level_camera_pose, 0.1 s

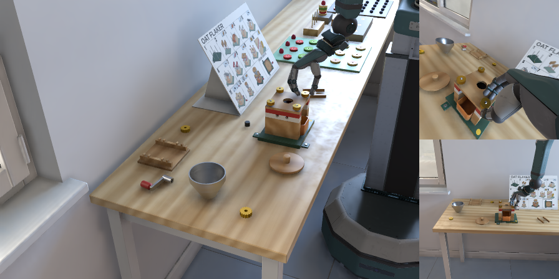R 267 715 1359, -5 93 -36, -99 0 14, 28, tips 7 23 123, 23 65 125, 4 66 125. Base. Camera 849, -3 54 84, 100 5 0
R567679590495593464401500514028t500500500i500500500m500500500 B500500500

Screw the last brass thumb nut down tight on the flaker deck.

R567679590495593464401500514032t507501501i498504500m500504500
